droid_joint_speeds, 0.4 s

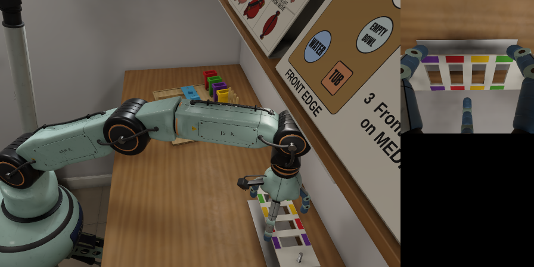R joints 22 47 32 5 90 -80, 605 -231 123, 1 1 -100, 52 86 2, 131, tips 0 -74 147, 64 37 147, -64 37 147. Torso joints 177. Base. Camera 355 -693 756, 11 78 -62, 99 -13 0

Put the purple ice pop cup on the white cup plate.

[0.01, -0.08, 0.14, 0.00, -0.06, -0.01, 0.10, 0.000, 0.014, 0.000, -0.011, -0.006, 0.000, 0.011, -0.006, 0.000, 0.000, 0.000, 0.000, 0.000]
